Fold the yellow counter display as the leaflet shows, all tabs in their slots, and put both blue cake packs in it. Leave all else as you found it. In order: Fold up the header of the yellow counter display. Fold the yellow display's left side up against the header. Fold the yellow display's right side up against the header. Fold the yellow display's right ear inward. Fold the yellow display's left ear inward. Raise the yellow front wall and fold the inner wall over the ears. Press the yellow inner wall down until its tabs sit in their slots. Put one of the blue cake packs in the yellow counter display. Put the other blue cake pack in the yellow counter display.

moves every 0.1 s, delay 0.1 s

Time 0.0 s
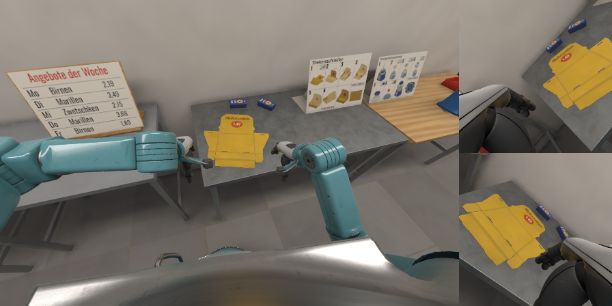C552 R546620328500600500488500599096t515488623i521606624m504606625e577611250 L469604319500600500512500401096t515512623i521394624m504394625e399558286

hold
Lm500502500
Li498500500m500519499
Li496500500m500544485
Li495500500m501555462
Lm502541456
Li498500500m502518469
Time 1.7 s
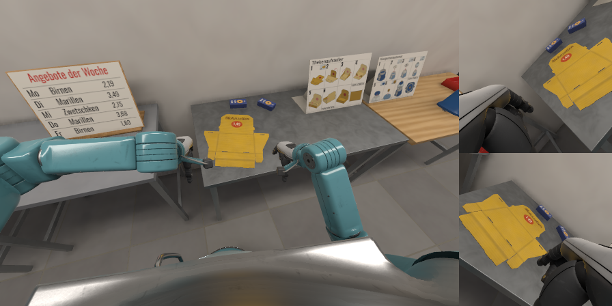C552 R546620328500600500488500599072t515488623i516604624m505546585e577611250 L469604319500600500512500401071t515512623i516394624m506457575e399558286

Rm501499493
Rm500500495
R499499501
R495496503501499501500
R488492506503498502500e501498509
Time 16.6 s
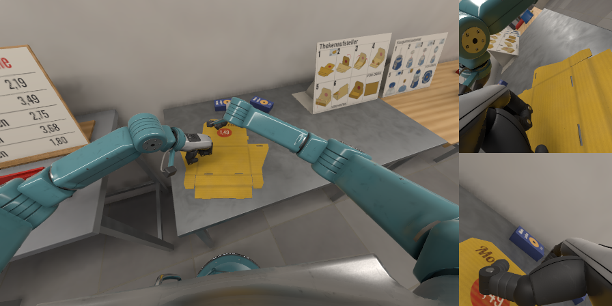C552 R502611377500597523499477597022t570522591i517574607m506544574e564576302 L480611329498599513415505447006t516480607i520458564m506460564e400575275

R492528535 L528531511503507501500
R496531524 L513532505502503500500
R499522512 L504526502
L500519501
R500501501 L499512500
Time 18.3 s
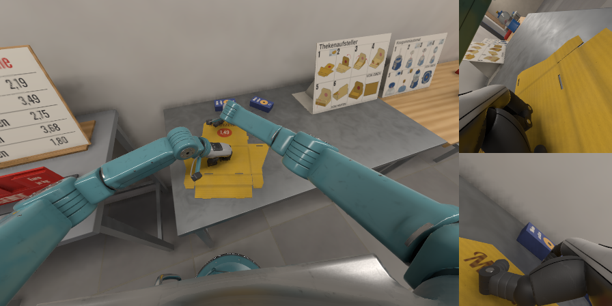C552 R499625394499597524499476597022t570522591i517574607m506544574e546572304 L493625335497598518410506457005t515480606i520458564m506460564e412581278

R501511496
R501505494
R501504492
R501503492499501499500
R501501495
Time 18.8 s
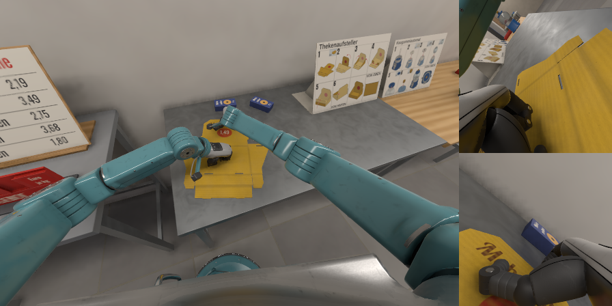C552 R499628391499597525499475597023t570522591i516576607m506544574e548575302 L493625335498598518410506457005t515480606i520458564m506460564e412581278

R501497498
R501487498e510496504
R501479498
R501485498
hold
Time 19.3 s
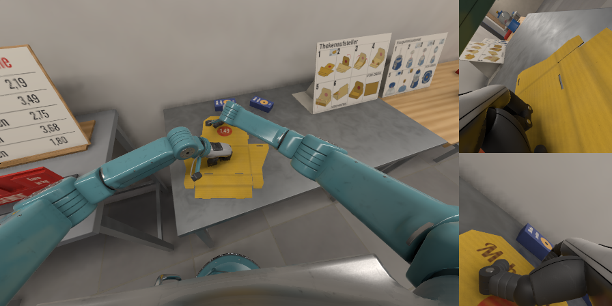C552 R499621390500597525500475597024t570522591i516579609m506544574e552574303 L493625335497598518410506457005t515480606i520458564m506460564e412581278

hold
R500501500
R500498499
R501481494
R501464487
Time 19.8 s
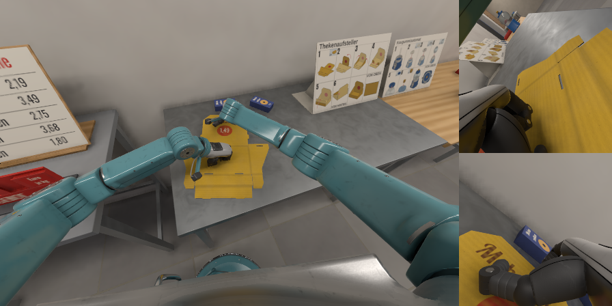C552 R499619389500597524500476597024t570522591i516579609m506544574e553574304 L493625335498598518410506457005t515480606i520458564m506460564e412581278

R501456479
R500458473
R500463468e518495502
R501468463e516496502
R501475458495500500500e511498501
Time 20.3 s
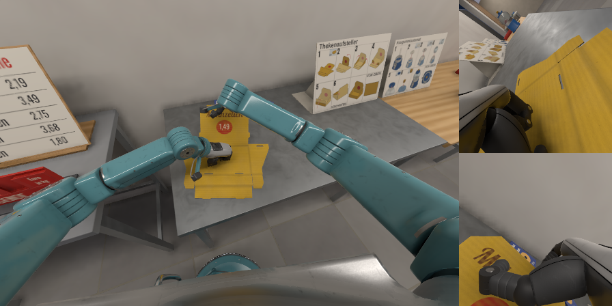C552 R499596376500597525500475597025t570522591i516580608m506544574e562572305 L493625335498598518410506457005t515480606i520458564m506460564e412581278

R501482456490500500500e504498500
R501490460484500499500e498497501
R501497465481500499500e494497502
R501504470482500499500e494499501
R500509475486500498500e498498501
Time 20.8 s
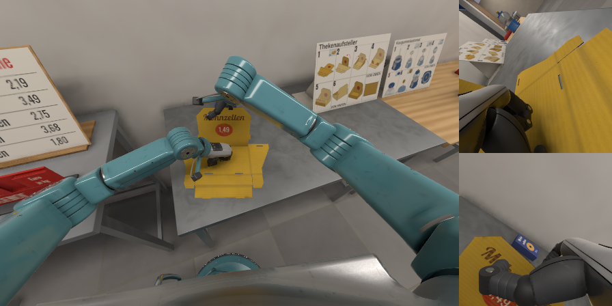C552 R499586356499600507500493600023t570522591i516578605m506544574e564570307 L493625335498598519410506457005t515480606i520458564m506460564e412581279

R500509486492500499500e502497502
R500512495e504498501
R500513500
hold
hold
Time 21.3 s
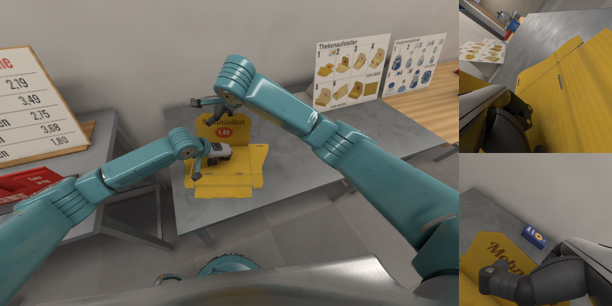C552 R499588350500600499500501600022t570522591i516575607m506543572e564568308 L493625335498598519410506457005t515480606i520458564m506460564e412581279

L493498502499500499500
L485485504498499500500
L471481508497497502500t501501500
L459488508495496504500
L452494510495496504500e476482496
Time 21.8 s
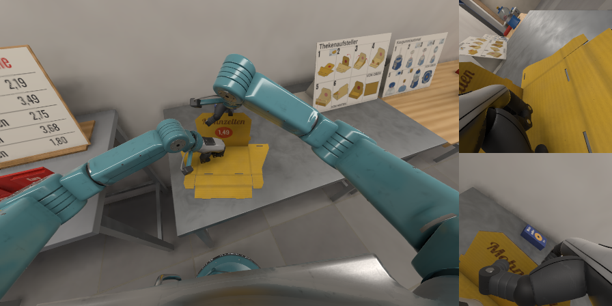C552 R499587350500600499500501600022t570522591i516574607m506543572e564568307 L484620336494599515411502455005t516480606i520458564m506460564e408578279

L451496511494496505500
L452496511494495505500
L455498510494495505500
L467512508495497504500
L481524506497498503500
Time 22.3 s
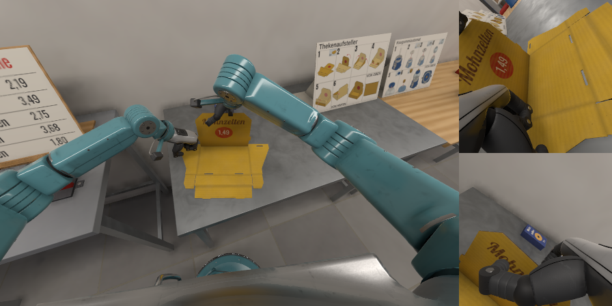C552 R499588350500600499500501600022t570522591i516574607m506543572e564568307 L459619341485599504415490448006t516480606i520458564m506460564e397570276

L492520503
L497508501
hold
L500501501
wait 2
L500501502
L500502502
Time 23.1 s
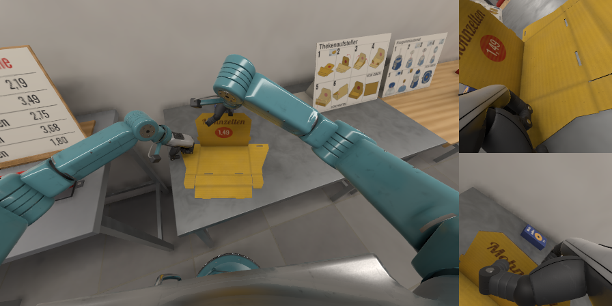C552 R499588350500600499500501600022t570522591i516574607m506543572e564568307 L456625341483599502416487447006t516480606i520458564m506460564e397572275

hold
hold
hold
L502507502
L503512502
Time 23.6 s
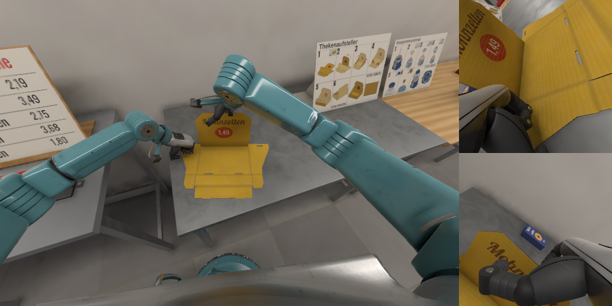C552 R499588350500600499500501600022t570522591i516574607m506543572e564568307 L456625342483599502416487447006t516480606i520458564m506460564e397572275

L505510502
L505506502
L507506502
L506505502
L505504501501501497500
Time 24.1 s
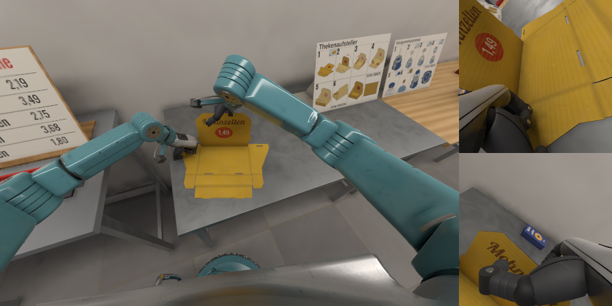C552 R499588350500600499500501600022t570522591i516574607m506543572e564568307 L459627343483599502416487447007t515481606i520458564m506460564e399573277

L504503501503501494500
L503502501504500493500
L503500500504500493500
L504495500506500489500
L504490500508500486500
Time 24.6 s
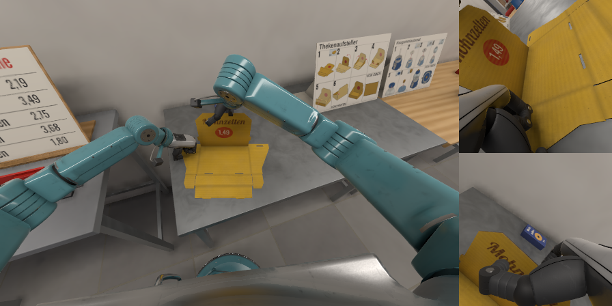C552 R499588350500600499500501600022t570522591i516574607m506543572e564568307 L459626343493599508415498447008t514482607i520458564m506460564e397574273

L504491501506500490500
L504495501
L504499501
L504500501500500499500
L504499501500500498500
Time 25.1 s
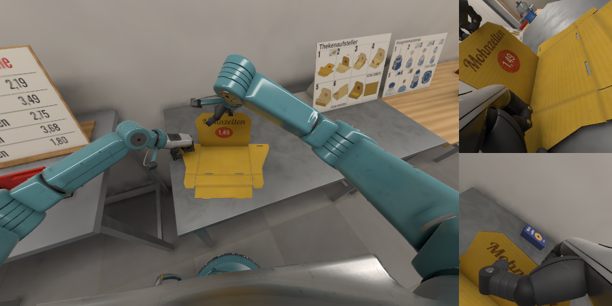C552 R499588350500600499500501600022t570522591i516574607m506543572e564568307 L460623343503599515416511447008t515483608i520458564m506460564e393576269

L504495501503500495500
L505490501505500492500
L508487501504500493500
L511486501
L515486501
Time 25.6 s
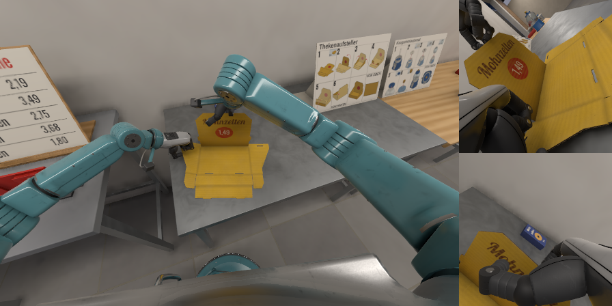C552 R499588350500600499500501600022t570522591i516574607m506543572e565568307 L461619343511597520417520448009t514483608i520458564m506460564e391576266

L518488501
L521491501
L522495502
L521500502
L519505502
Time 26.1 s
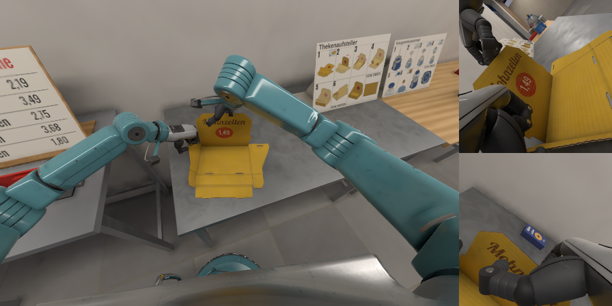C552 R499588350500600499500501600022t570522591i516574607m506543572e564568308 L468611343511597520417521448006t515481606i520458564m506460564e393575270

L514508502
L509511502
L506511502e503502502
L504511502
L503511502
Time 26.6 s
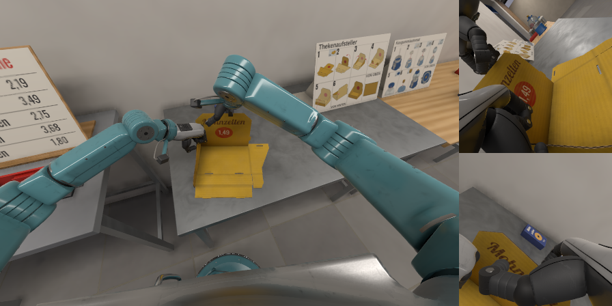C552 R499588350500600499500501600022t570522591i516574607m506543572e564568308 L474610343512597520417521448004t517478605i520458564m506460564e397575273

hold
hold
R503492500497498499500t490498506 L503497502499502503500
R509474500497495499500t466496514 L506485502498504506500
R522466500499490499500t448498514e522477506 L514484503498506509500
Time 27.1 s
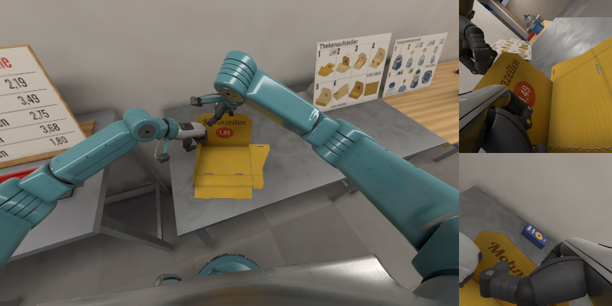C552 R500585349501600497498503600023t565521594i516574607m506544574e564567307 L475608342509598519415517450005t516479606i520458564m506460564e397574273

R533472496499485497500e539476502 L521494499499508512500
R539480497499483497500e543483497 L528511499500510510500
R538485497499482497500 L530524500502511506500
R534491491499482497500 L526533499503509502500
R531498485499482496500 L519536498503507499500
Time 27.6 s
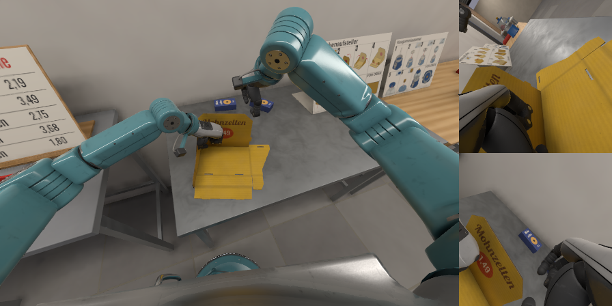C553 R518573347506600498470504595024t517520606i516574607m506544574e582558307 L487612342497598519407504465006t516480606i520458564m506460564e408571283

R526509478499483496500 L511535498502504498500
R521520471499483497500 L504530500
R516529467499484497500 L501523500501500499500
R512536467499485497500 L500516499
R510543477499485497500 L499513499
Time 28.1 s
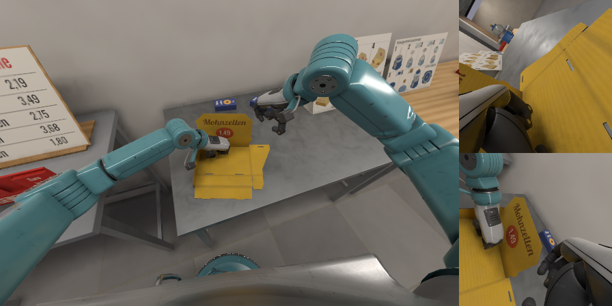C552 R530581334513599501443507582024t517520606i516574607m506544574e599562298 L492625343500597522405507469005t515480606i520458564m506460564e413578281

R509547492498485497500
R508546512498487497500
R505543527499489498500
R504544527500493499500
R503544519500496499500
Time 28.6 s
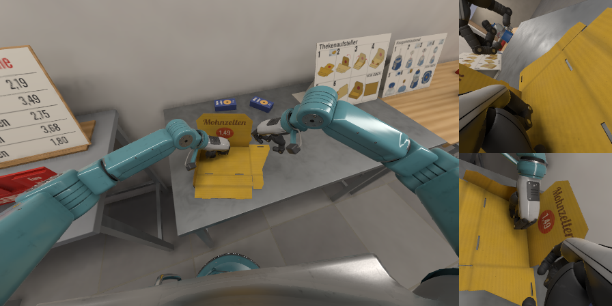C552 R534605336518598502426512566024t517520606i516574607m506544574e607570288 L492625343499597522405506469005t515479606i520458564m506460564e414578281

R501529510
R500511505
hold
hold
Ri504495503m499496495
Rm499499493
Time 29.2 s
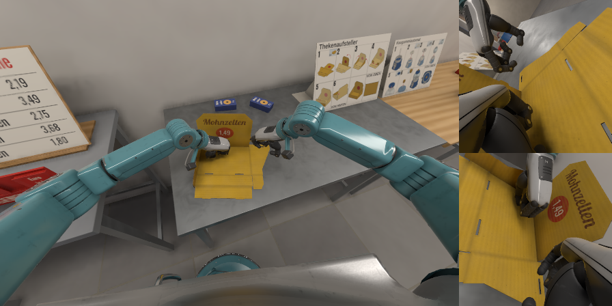C552 R534614339518598503424512564024t517520606i516574607m506544574e606574287 L492625343499597522405506469005t515479606i520458564m506460564e414578282

Ri504490496m499499493
Ri503490496m500499494
Ri502490495
Ri501491494
Ri500491494
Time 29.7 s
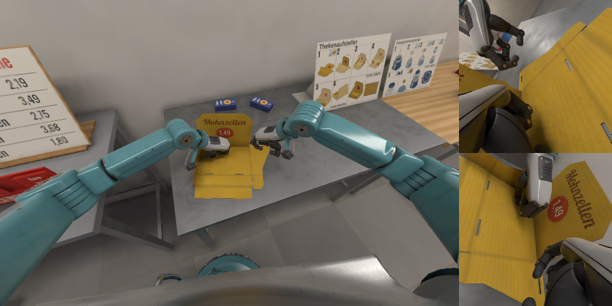C552 R534614339518598503424512564016t516520606i522561605m505541565e606574287 L492625343499597522405506469005t515479606i520458564m506460564e414578282

Ri499492494
Ri499493493
Ri499493493
Ri499494493
Ri499494492
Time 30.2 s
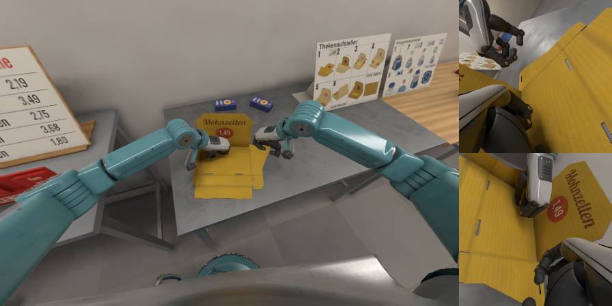C552 R534614339518598503424512564010t516520606i521549595m505540564e606574287 L492625343499597522405506469005t515479606i520458564m506460564e414578282

R500503501i499495492
R499514501i500495492
R499525500500501500500i500496492
R500528500i500497492
R500526500500501500500i499497492
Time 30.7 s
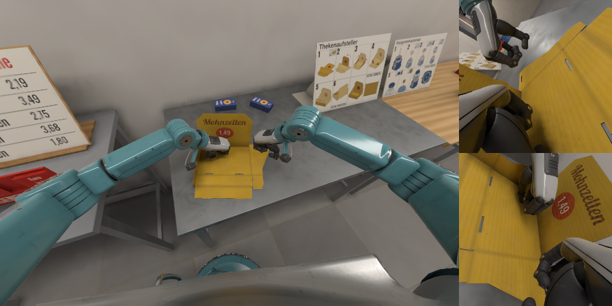C552 R534619339518598503425512565005t516520606i521540582m505540564e605576285 L492625343499597522405506469005t515479606i520458564m506460564e414578282

R498520501i499498492
R497514502i500498492
R496508502i500500494
R495505502i500501495
R493505503
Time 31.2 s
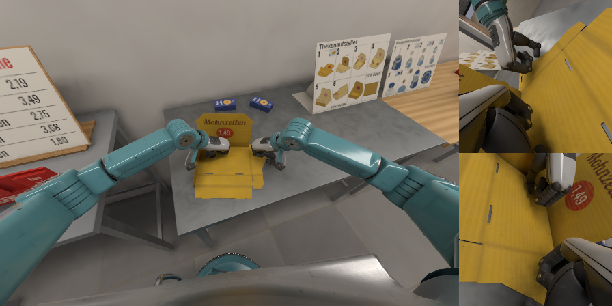C552 R533627339518598503425512565004t516520606i520537570m505540564e603579284 L492626343499597522405506469005t515479606i520458564m506460564e414578282

R494504503500500501500i501502497
R495503502502500503500i501502497
R496502501504500505500t501501500i500502497
R497501501504500506500i500502498
R497500501505500506500
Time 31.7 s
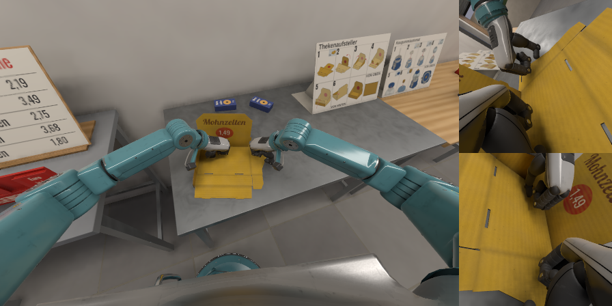C552 R531627340515599506425508565007t515518607i521540565m505540564e603580284 L491625343499597522405506469005t514479606i520458564m506460564e413578282

R497495501508500509500
R497490501510500512500
R497491501508500509500
hold
hold
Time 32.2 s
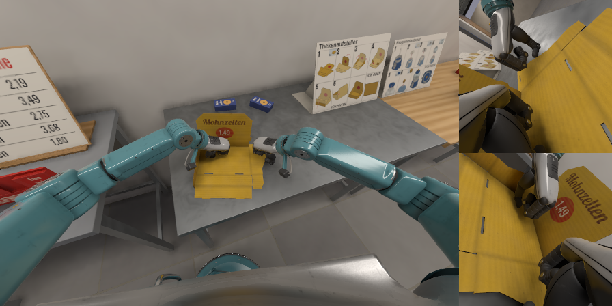C552 R531624340501598518425489565009t514517608i521542563m505540564e609580277 L491625343499597522405506469005t514479606i520458564m506460564e413578282

hold
R497495501503500505500
R496490501505500508500
R494487501504500506500
R491486501
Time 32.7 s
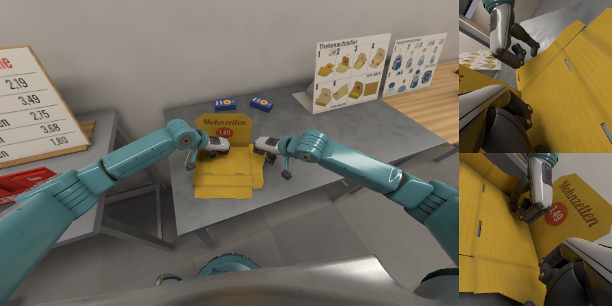C552 R530622340495597522426482564009t514517608i521542563m505540564e611580275 L492625343499597522405506469005t514479606i520458564m506460564e413578282

R487486502
R484487502
R482490502
R481494502
R482499502
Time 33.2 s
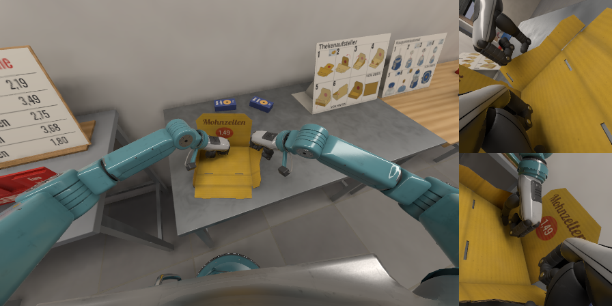C552 R525614340494597524426480564008t513518607i521542563m505540564e609580278 L491626343499597522405506469005t514479606i520458564m506460564e413578282

R484502503
R489501502
R493501501
R495501501
R495501502
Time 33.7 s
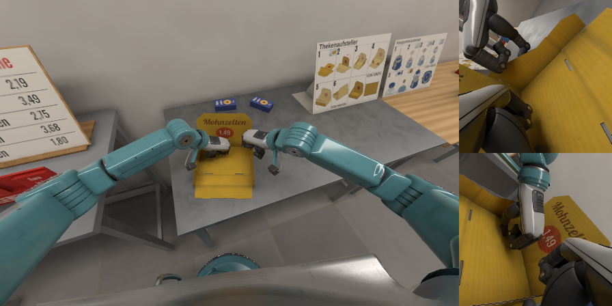C552 R518613340494597524426479564007t515519607i521542563m505540564e603583281 L492625343499597522405506469005t514479605i520458564m506460564e414578282

hold
hold
hold
R505496488500505500500
R511492475500511501500
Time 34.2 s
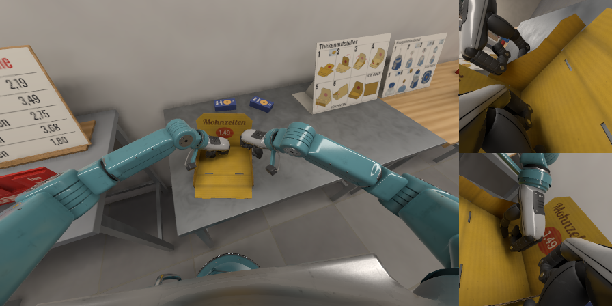C552 R518613340494597524426479565007t515519607i521542563m505540564e603583281 L492625343499597522405506469005t514479606i520458564m506460564e414578281

R511496472501515501500
R508503475500517500500
R506506477500517500500
R506507477500518501500
R503511477501517502500
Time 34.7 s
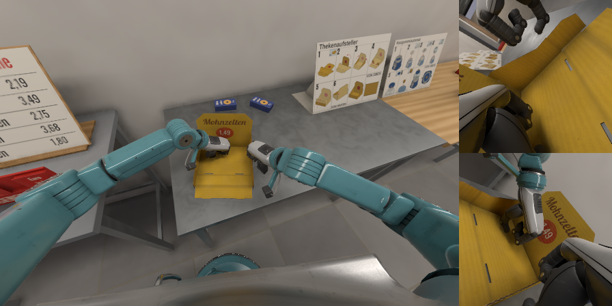C552 R522612325499597526448478582007t516519606i521542563m505540564e604589272 L492625343499597522405506469005t514479605i520458564m506460564e414578281

R498515478502516502500
R487516486503514500500
R475512496505513498500
R472508507506514495500e449521506
R475504515507515494500
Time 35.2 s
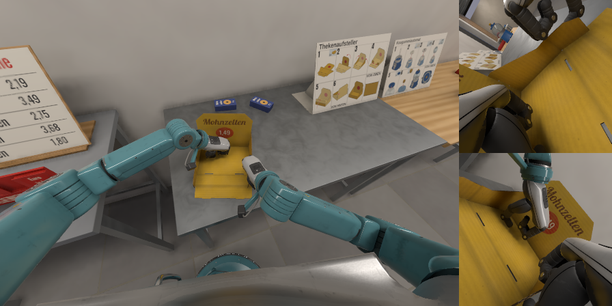C552 R516619318506595531472472592007t516519606i521542563m505540564e591602264 L492625343499597522405506469005t514479605i520458564m506460564e414578282

R482502521508515494500
R489502525508514494500
R498503529507514493500
R506503531507513493500
R513502529505508495500
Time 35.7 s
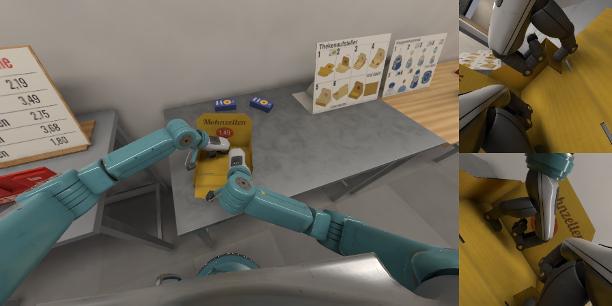C552 R512620332529587540495460591007t516519606i521542563m505540564e568606270 L492625343499597522405506469005t514479605i520458564m506460564e414578282

R517501524503504497500
R517502515e512496507
R513501509
R507501504
hold
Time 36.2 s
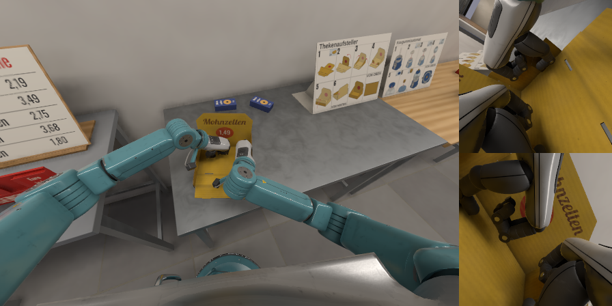C552 R519619339533585541497458591007t517519606i521542563m505540564e571604273 L492625343499597522405506469005t514479605i520458564m506460564e413578281

hold
R501501502
R500498502
R498483502
R496469501500499500500
R494477502497493499500
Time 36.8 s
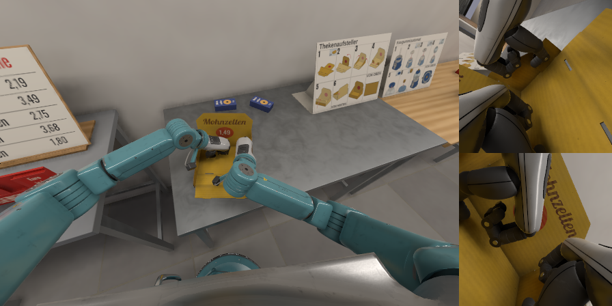C552 R518614339532585541497457590007t517519606i521542563m505540564e571603274 L492625343499597522405506469005t514479605i520458564m506460564e414578281

R493493504494486499500
R494502504493483500500
R493502504493483500500e518492506 L499509499
R493502504493483500500 L496493495499497498500
R493502504492482500500 L493477489500493497500
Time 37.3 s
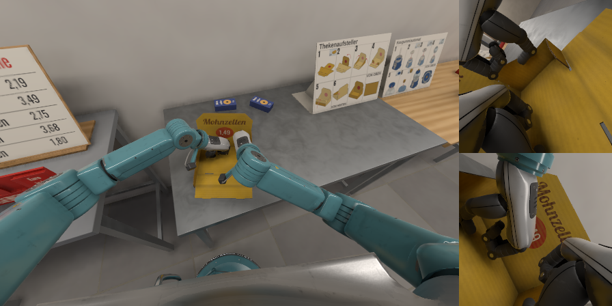C552 R514611340523589539473467590006t516520606i521542563m505540564e575600277 L491625342499598522405506469005t514479606i520458564m506460564e413578281

R493502503492482500500 L489472487501488496500
R493501502493482500500 L486482486501484496500
R494502503493483500500 L485490486500483496500
R494502504493483500500 L485490486500482495500
R493502504493483501500 L484491486500482496500
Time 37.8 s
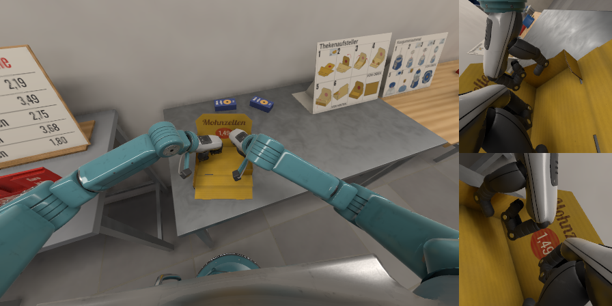C552 R510612341512594533445479581006t516520606i521542563m505540564e582596281 L485615335500597522417512446006t516480606i520458564m506460564e405580275

R493502503493483501500 L484492485501482496500e487506483
R493502503493483500500 L482495484501482496500e487507481
R493502503493482500500 L479498482501482496500
R493502504493482500500 L477502479501483496500
R493503504493483500500 L478506478501483496500
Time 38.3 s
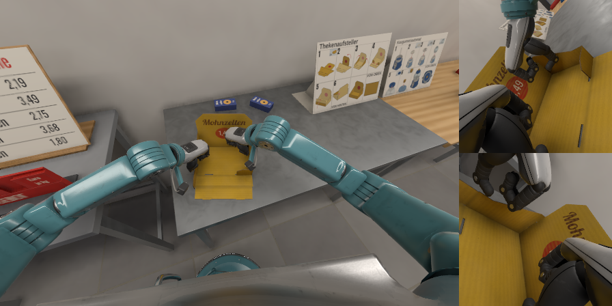C552 R506613342503597523422488561006t516520606i521542563m505540564e586589286 L475612326500597524440519422006t516480606i520458564m506460564e397584264

R493511503493485500500 L484515478502483496500
R494519502494488501500 L491521480503485496500
R497527501497493501500 L496516488502491497500
R499530501499497500500 L499507496501496499500
R500526500
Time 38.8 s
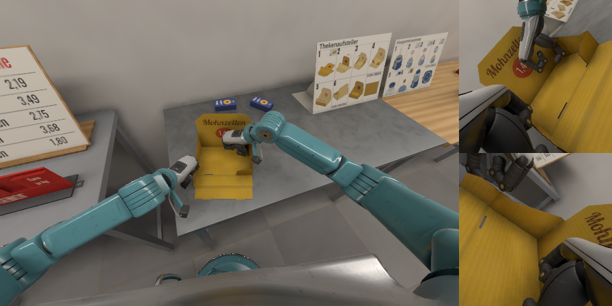C552 R503622344499599514411493544006t516520606i521542563m505540564e585587289 L469619317501596528462526411006t516480606i520458564m506460564e395591249

R500518500
R501514499 L500500500
hold
hold
hold
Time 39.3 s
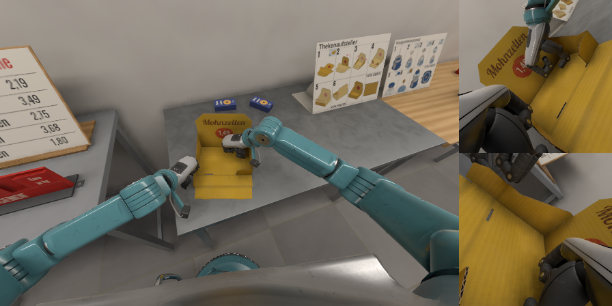C552 R503625344500599514410493544005t515521606i521542563m505540564e584588289 L469619317501596528462526411006t516480606i520458564m506460564e395592250

hold
hold
L499501502
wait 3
L514501502502494502500
L527501504505489505500
L530501510506486506500e550523517
